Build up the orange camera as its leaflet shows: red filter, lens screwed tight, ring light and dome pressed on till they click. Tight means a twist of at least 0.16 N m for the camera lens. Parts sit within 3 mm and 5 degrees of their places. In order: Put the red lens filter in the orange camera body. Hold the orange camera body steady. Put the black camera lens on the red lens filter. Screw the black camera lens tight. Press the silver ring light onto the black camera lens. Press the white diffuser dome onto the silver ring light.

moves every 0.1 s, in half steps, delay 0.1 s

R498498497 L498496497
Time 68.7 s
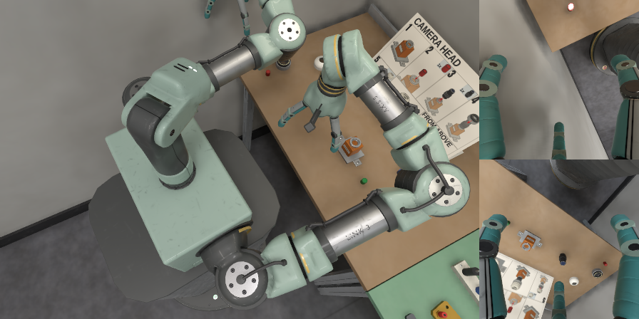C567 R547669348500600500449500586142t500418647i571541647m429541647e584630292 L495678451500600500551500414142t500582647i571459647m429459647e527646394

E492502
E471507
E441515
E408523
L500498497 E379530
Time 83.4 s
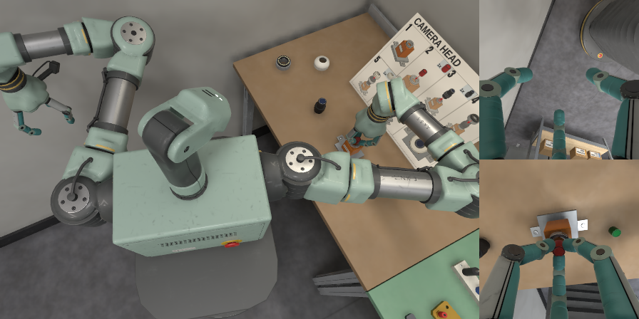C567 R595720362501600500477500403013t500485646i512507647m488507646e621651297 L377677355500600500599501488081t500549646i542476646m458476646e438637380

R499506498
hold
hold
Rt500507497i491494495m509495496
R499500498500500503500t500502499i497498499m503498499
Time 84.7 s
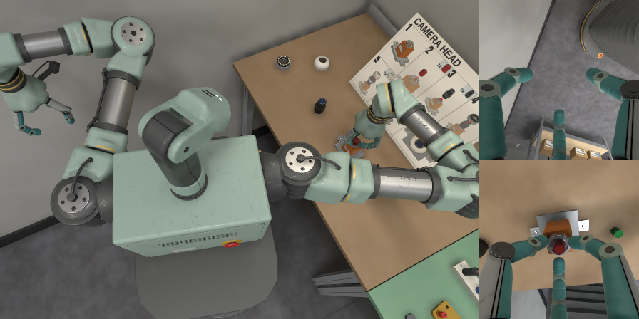C567 R595720362500600500477500403050t500467647i529516646m471516646e621651297 L377677355500600500599501488081t500549646i542476646m458476646e438637380

R485456520500490500500i501500500m499500500e502502532
R472464545500482500500i498499500m503499500e505504562
R457478572500472500500i498499500m502499500
R448492592500464500500
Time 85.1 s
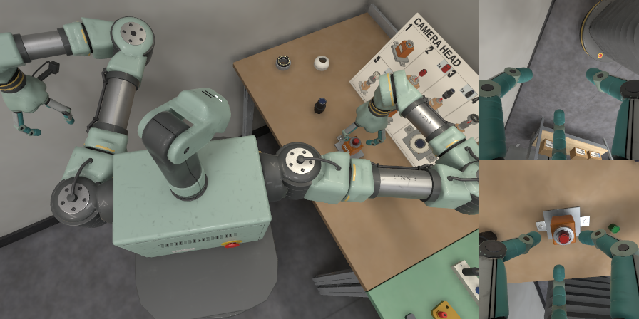C567 R593714365500600500482500402060t500463646i533519646m467519646e621651300 L376677355500600500599501488081t500549646i542476646m458476646e438637380

R439502604500458500500
R436510609500456500500
R436514606502456499500
R440516601502458499500
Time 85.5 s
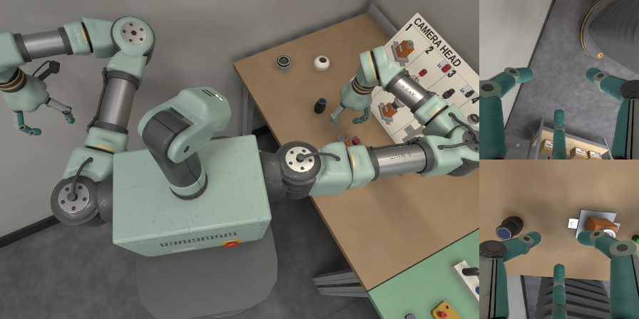C567 R582714386500600499509499400058t500463646i532518646m468519646e619652329 L377677356500600500599501488081t500549646i542476646m458476646e438637380

R447516588502464499500
R457512572503472500500
R472508542501482502500
hold
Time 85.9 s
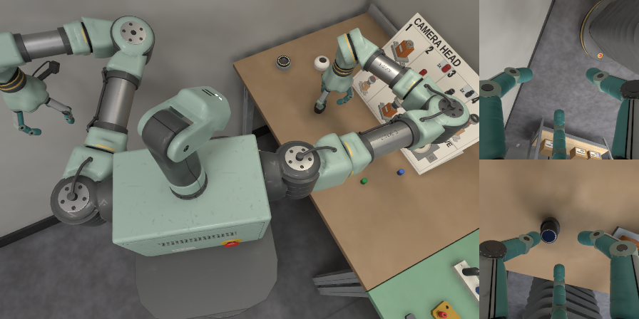C567 R573717401500600500530500405058t500463646i532518646m468519646e614654344 L376677356500600500599500488081t500549646i542476646m458476646e438637380

R496498501
R499496496502500499500
hold
hold
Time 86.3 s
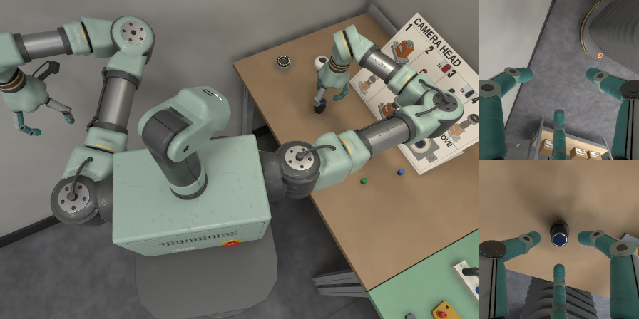C567 R572718402500600500533500405058t500463646i532518646m468519646e614655345 L377677355500600500599501488081t500549646i542476646m458476646e438637380

R499526498t500504500i497498500m503498500
R499556498i496498500m504498500
R500576497t500504500m504498500
R500572497t500504500i496498500m504498500e494514512
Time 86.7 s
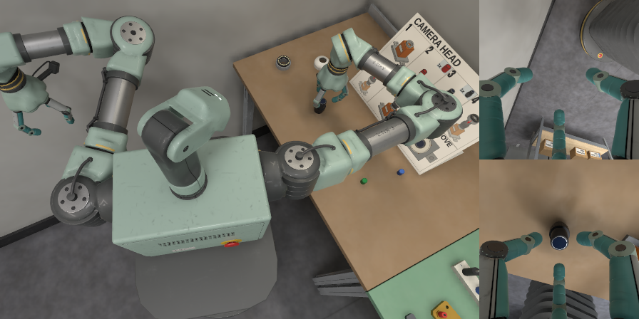C567 R572724402500600500533500405052t500467646i529517646m471517646e613657345 L376677355500600500599500488081t500549646i542476646m458476646e438637380

R500552497t500504500i496498500m504498500
R499530498t500504500m504498500
R499512498t500504500i496498500m504498500
Rt500504500i496498500m504497500
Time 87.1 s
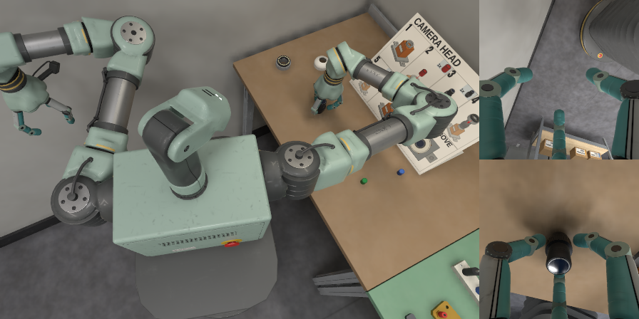C567 R573733402500600500532500405042t500472646i526515646m475515646e613658346 L377677355500600500599501488081t500549646i542476646m458476646e438637380

Rt500504500
Rt500502500i496498500m504497500
Rt500499500i497498500m499500500
Rt500501500i500499500m501499500
Rt500514495i485491493m516490492
R498494497t500524489i474485484m528484483
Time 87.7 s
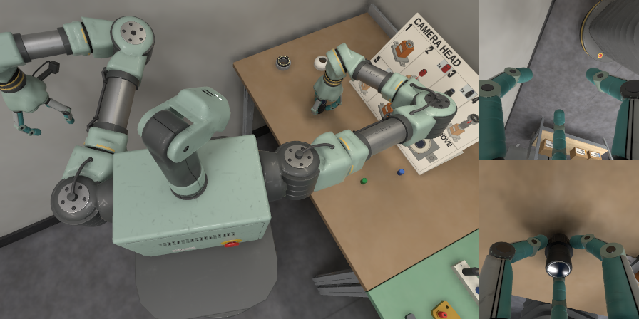C567 R573733402500600500532500405035t500474647i522512647m477513647e613658346 L376677355500600500599501488081t500549646i542476646m458476646e438637380

R498486497t500524488i472484482m529483482
R499474496500498500500
R508456481500492500500
R517442464500482500500
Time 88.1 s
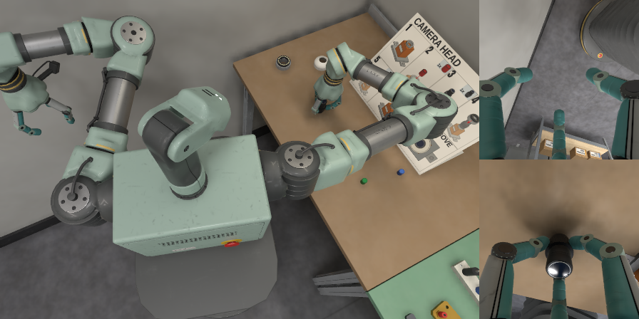C567 R573731402500600500533500406031t500477646i520512646m479512646e613657345 L377677355500600500599501488081t500549646i542476646m458476646e438637380

R530432441500472500500t500524488i471483481m529483481
R539432426500464500500t500527485i468481477m533481477
R544434414500458500500t500530483i465479473m536479473
R548438406500456500500t500531481i463479471m537478471
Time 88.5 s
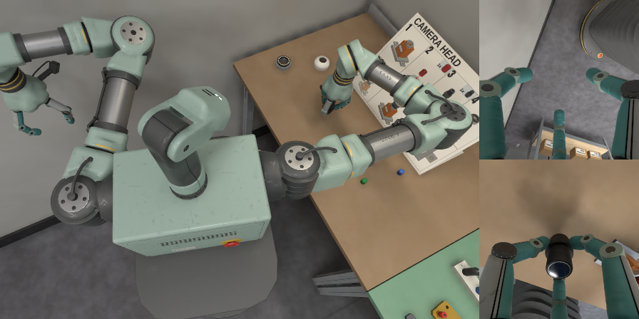C567 R579720392500600500549500413031t500477646i520512646m480512646e618653331 L377677355500600500599500488081t500549646i542476646m458476646e438637380

R550442405499454498500
R551446404499454498500t500530482
R548452409499456498500
R544458414498458501500
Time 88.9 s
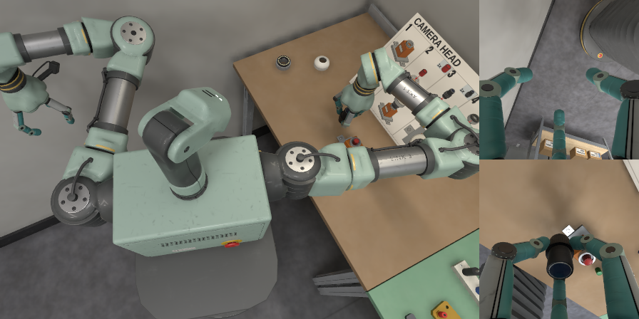C567 R588710375500600501571500430031t500478645i520512646m480512646e621650310 L377677355500600500599501488081t500549646i542476646m458476646e438637380

R537466428498464501500e497488416
R530472441500470500500e493494437
R517482464499482498500
hold
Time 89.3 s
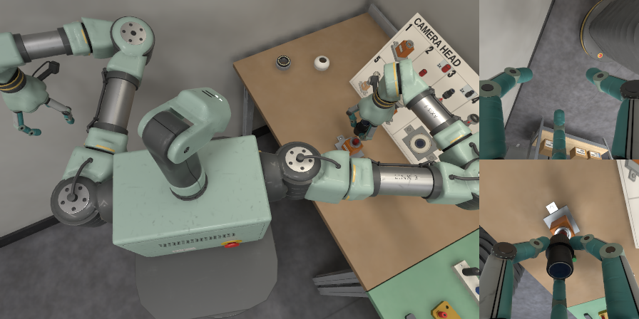C567 R595705363500600501585501447031t500478645i520512646m480512646e620649297 L376677355500600500599501488081t500549646i542476646m458476646e438637380

hold
hold
hold
R500496497500466500500
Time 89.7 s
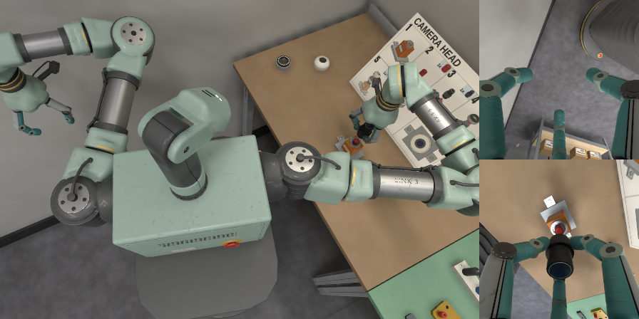C567 R595705362500600500586500448031t500478645i520512646m480512646e620649296 L376677355500600500599500488081t500549646i542476646m458476646e438637380

R499496496500434500500
R499496498500410500500
R496500498500410500500e501492502
R497518500503436500500
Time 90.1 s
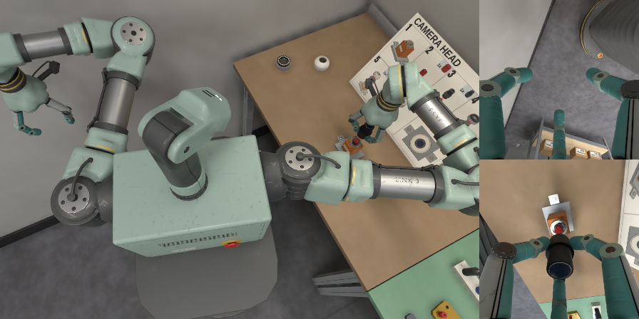C567 R595705362500600500599500484031t500478645i520512646m480512646e620646296 L377677355500600500599501488081t500549646i542476646m458476646e438637380

R496536498
R498546497
R498542497
R499532498
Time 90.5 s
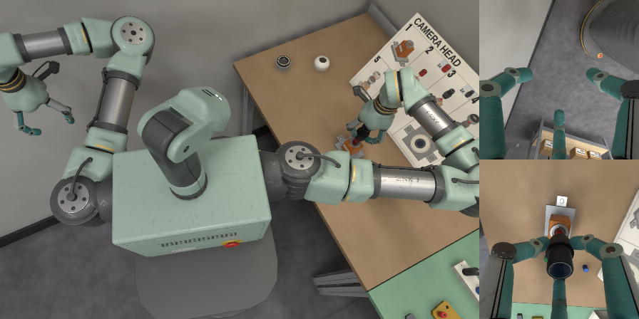C567 R595711362500600501600500505031t500478645i520512646m480512646e620647296 L377677355500600500599501488081t500549646i542476646m458476646e438637380

R499524498
R499518498
R498516497
R498512497500498500500
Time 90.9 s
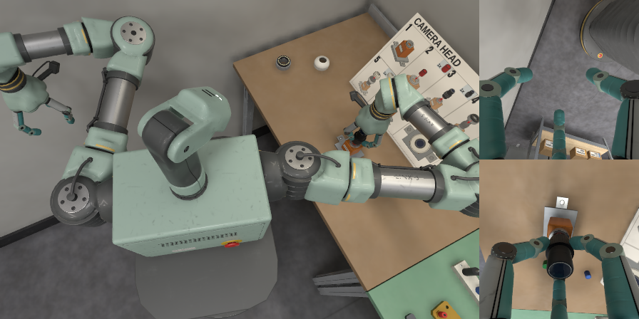C567 R595716362500600501600500505031t500478645i520512646m480512646e620647297 L376677355500600500599500488081t500549646i542476646m458476646e438637380

R499508498500502500500
R499502498500514500500
R499502498500536500500
R499502498500572500500e501518504
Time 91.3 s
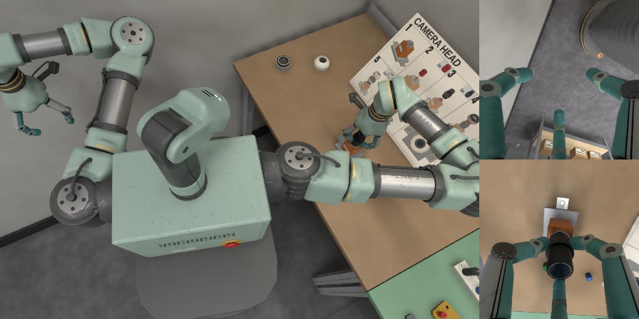C567 R595717362500600501600500501031t500478645i520512645m480512645e620647297 L376677355500600500599500488081t500549646i542476646m458476646e438637380

R499502498500606500500
R499502498500628500500
R499502498500634500500e502522503
R500502500500636500500
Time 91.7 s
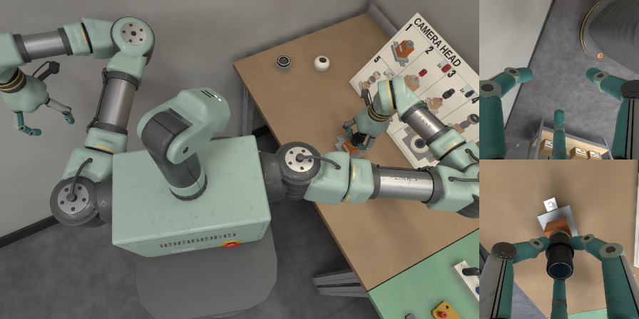C567 R595717362500600501581500442031t500478645i520512645m480512645e621651297 L376677355500600500599500488081t500549646i542476646m458476646e438637380

R500502500500636500500e501526504 Le500502500
R499502498500638500500
R500502497500638500500e500524500
R500502497500638500500
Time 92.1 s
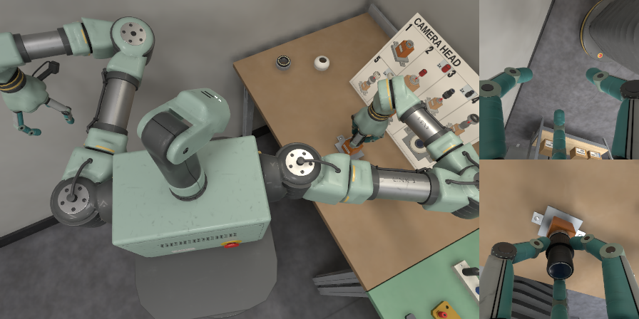C567 R595718362501600500512500401031t500478645i520513645m480513645e621654297 L376676355500600500599501488081t500549646i542476646m458476646e438637380

R500502497500638500500e498528504
R499502498500636500500
R499502498500636500500
R500502497500636500500e498526501
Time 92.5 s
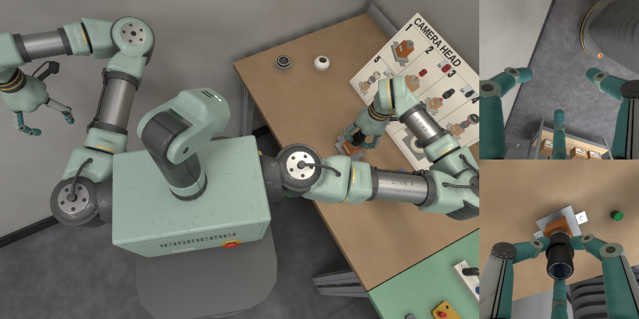C567 R595718362500600500435500424031t500478645i520512645m480513645e620659297 L376677355500600500599501488081t500549646i542476646m458476646e438637380

R500502497500638500500
R499502498500638500500e497532502
R499502498500638500500
R499502498500638500500e496538501
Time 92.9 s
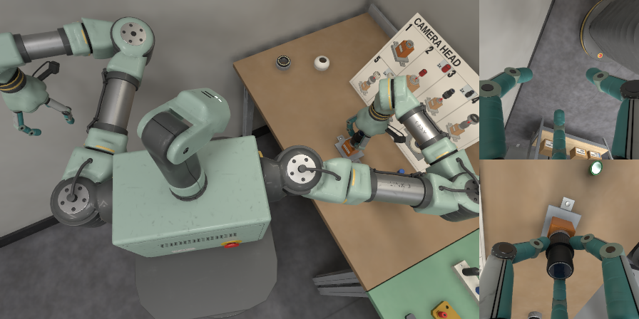C567 R595718362500600499400500497031t500478645i521512645m480513645e620663297 L376677355500600500599500488081t500549646i542476646m458476646e438637380

R500502497500638500500
R499502498500638500500
R499502498500636500500e494536502
R499502498500636500500
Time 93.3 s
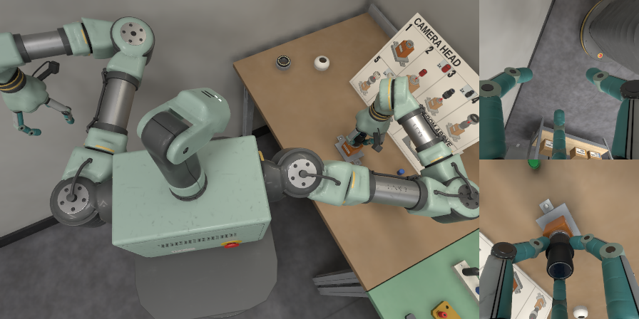C567 R595718362499600500431500572030t500478645i521512645m480512645e619669297 L376677355500600500599500488081t500549646i542476646m458476646e438637380

R499502498500636500500e491544505
R499502498500630500500
R499502498500622500500e489546506
R499502498500592500500e489544509
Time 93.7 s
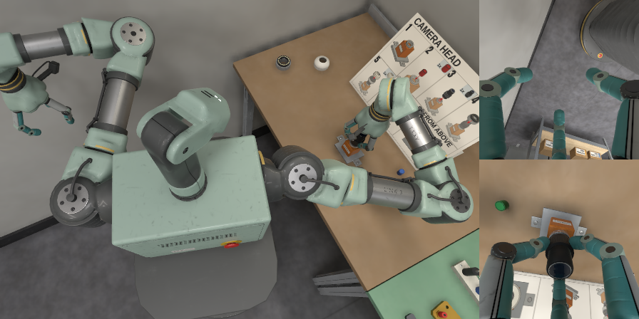C567 R595718362499600500504500600031t500477645i520512645m480512645e617676298 L376677355500600500599500488081t500549646i542476646m458476646e438637380

R499502498500554500500
hold
hold
hold
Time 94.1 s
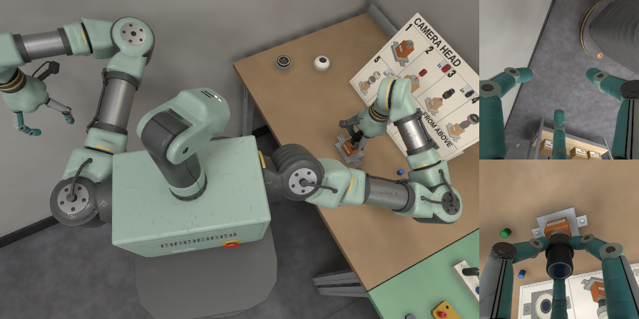C567 R595718362499600500536500593031t500477645i520512645m480512645e616680298 L376677355500600500599500488081t500549646i542476646m458476646e438637380

R500500500502498499500t500522490i472484482m528484483
R500498500500494497500t500507498i491495497m509495497
R500498500500488497500t500499500i501500500m499500500
R500498500500474500500t500498500i502501500m499501500
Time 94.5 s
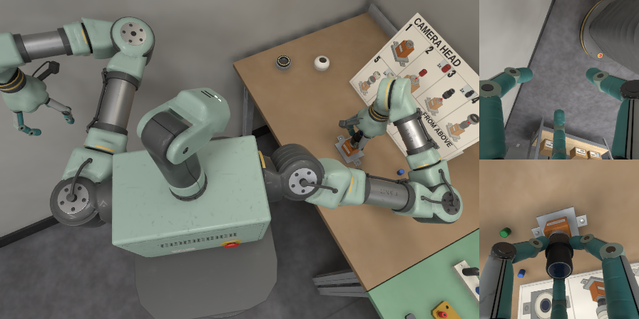C567 R595717362500600500533500595033t500475646i521512646m478512646e617679299 L376677355500600500599500488081t500549646i542476646m458476646e438637380

R499498498500438500500t500498500i502501500m498502500
R499498498500400500500t500498499i503502500m498503500e508472497
R499496498500376500500t500498499
R498496497500366500500e509464495
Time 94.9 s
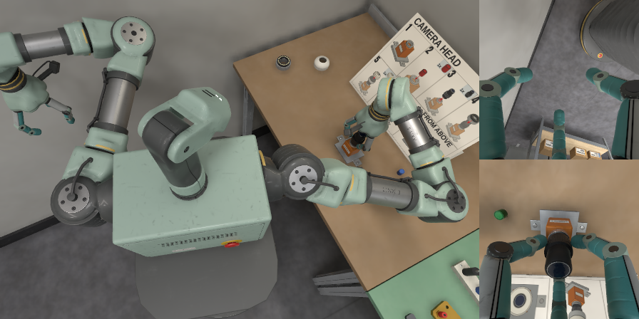C567 R595718362500600500482500598040t500472645i524514646m476515646e618675298 L377677355499600500599501488081t500549646i542476646m458476646e438637380

R498496497500366500500t500499500i502501500m498501500
R498496497500364500500t500498501e507466499
R498498497500364500500t500498501m498500500
R499498498500364500500t500498501i501501501
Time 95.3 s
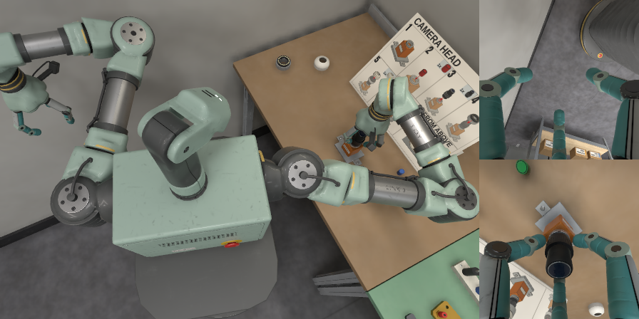C567 R595718362500600500415500553044t500470646i526515646m474515646e619668297 L376677355500600500599500488081t500549646i542476646m458476646e438637380

R499498498502364499500e504470502
R499496498502366499500
R498496497500366500500t500499500i501500500
R498496497500364500500e504472502
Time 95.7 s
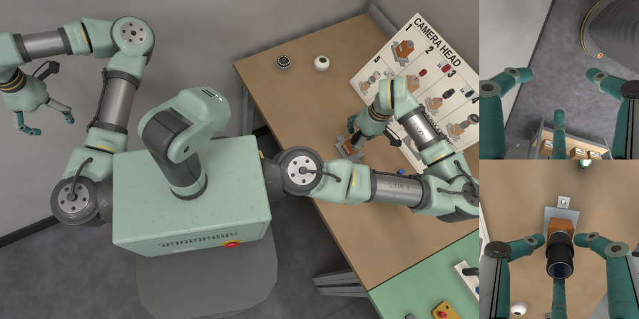C567 R595718362500600500404500473046t500469646i527516647m473515646e620662296 L376677355500600500599501488081t500549646i542476646m458476646e438637380

R499496498500364500500
R499496498502364499500e503478500
R499496498500364500500
R499498498500364500500e502478503
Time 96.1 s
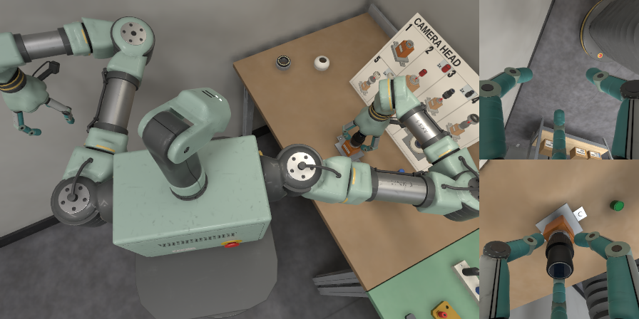C567 R595718362500600500447500415047t500468646i527516647m473515646e620659296 L376677355500600500599501488081t500549646i542476646m458476646e438637380

R499498498500364500500
R500498497502364499500e502480499
R499496496502364499500
R499496496500366500500e501482504
